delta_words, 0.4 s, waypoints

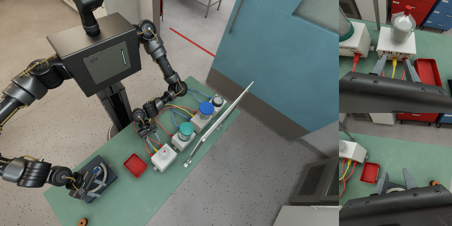R -284 851 57, 55 81 -18, -32 0 -95, 40. L -39 948 329, 46 68 -56, -77 0 -64, 48. Base. Camera 1077, 5 87 50, 100 -6 0

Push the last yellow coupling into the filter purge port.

R right 0 tipaway 0 L up 38 away 19 tipnear 2 cw 8 tipright 1 open 12 B500500500
